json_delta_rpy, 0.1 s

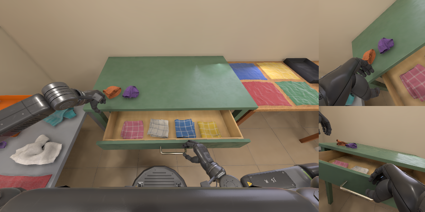R 229 -129 836, 31 53 -79, 93 1 37, 22, tips 15 29 125, 21 65 125, 4 65 125, -13 66 122, -28 68 109. L 417 301 959, 1 0 -100, -100 1 -1, 46, tips 15 -16 124, 21 -78 126, 4 -77 125, -12 -78 122, -28 -80 109. Base. Head 0 52. Camera 72 0 1417, 60 0 -80, 0 -100 0

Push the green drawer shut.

{"right": {"position": {"x": 0.1, "y": 7.1, "z": -7.2}, "rotation": {"roll": -0.9, "pitch": -0.6, "yaw": -0.4}}}
